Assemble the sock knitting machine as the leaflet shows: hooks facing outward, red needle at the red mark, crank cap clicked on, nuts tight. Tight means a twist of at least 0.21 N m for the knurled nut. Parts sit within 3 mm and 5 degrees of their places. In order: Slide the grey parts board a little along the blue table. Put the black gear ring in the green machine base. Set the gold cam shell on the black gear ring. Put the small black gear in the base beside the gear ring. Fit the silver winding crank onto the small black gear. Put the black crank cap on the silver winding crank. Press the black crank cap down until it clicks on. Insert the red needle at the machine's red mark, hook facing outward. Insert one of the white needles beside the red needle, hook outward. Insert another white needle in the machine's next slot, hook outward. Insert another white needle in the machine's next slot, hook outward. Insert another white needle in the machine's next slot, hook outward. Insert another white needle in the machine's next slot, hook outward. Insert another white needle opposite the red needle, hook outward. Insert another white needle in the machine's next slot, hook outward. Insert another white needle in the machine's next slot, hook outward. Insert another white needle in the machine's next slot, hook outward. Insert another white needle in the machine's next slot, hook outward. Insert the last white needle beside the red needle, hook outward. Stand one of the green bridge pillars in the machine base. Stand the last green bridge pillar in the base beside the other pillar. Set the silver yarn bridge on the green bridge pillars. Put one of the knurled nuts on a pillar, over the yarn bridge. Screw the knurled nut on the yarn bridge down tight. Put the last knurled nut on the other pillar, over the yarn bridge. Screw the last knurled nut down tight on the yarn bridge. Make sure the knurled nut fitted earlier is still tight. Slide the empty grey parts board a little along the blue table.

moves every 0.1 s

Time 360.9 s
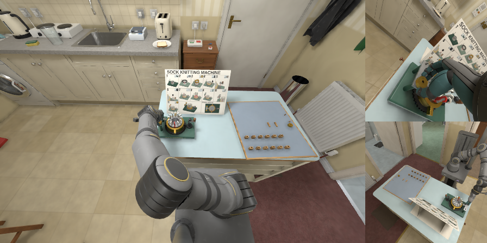C554 R468643354500600498510502600030t511518604i520560605m504561606e492566261

R500500499501433500500t501500500i500500501
R499497500502444501500i500501501m501501500e566464547
R499495500502453501500i500501500
R500496501501457501500e548489538
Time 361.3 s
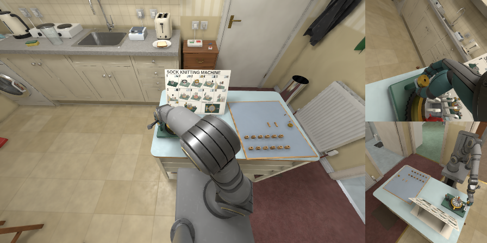C554 R468644354501600499449501586031t512518604i520561605m505561606e513552276

R500495501501457501500e541495536
R500495502501455501500
R499495502501453502500i500499500
R499496502500446502500
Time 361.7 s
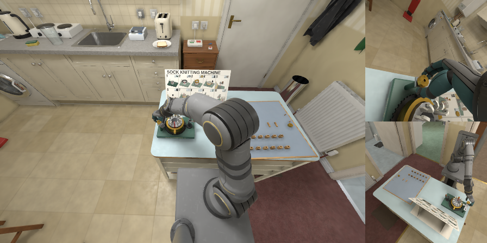C554 R468643354502600500415501552031t512518604i520561605m505562606e524551287

R499497502499436502500
R500498502499428502500
R501499502499424501500
R502499502499423501500
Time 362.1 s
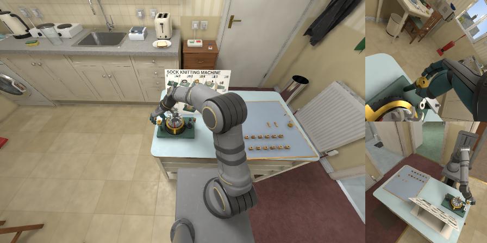C554 R467643354501600501403501477031t512518604i520561605m505562606e526559300

R502499502499422501500e479553544
R503500502499422501500
R502500501499424500500
R503500500499443500500
